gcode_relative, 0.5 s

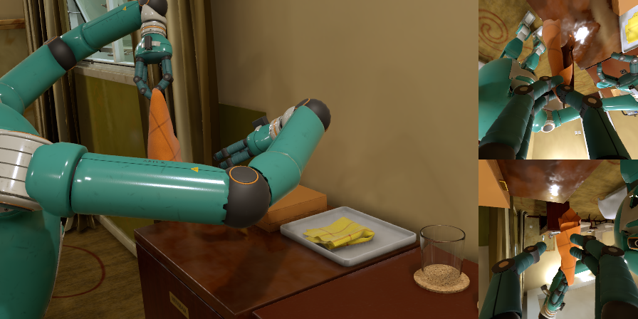R 524 -48 214, -34 83 -44, -92 -38 0, 36, tips 0 -27 145, 12 26 146, -12 26 147. L 433 121 350, -26 -43 -86, 77 -63 8, 0, tips 0 0 144, 12 0 145, -12 -3 146. Base. Camera -34 -1065 520, 48 84 -26, 86 -51 -7

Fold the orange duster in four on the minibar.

T1 G91 G1 X0.0 Y0.0 Z0.0 A0.0 B0.0 C0.0 S36.2
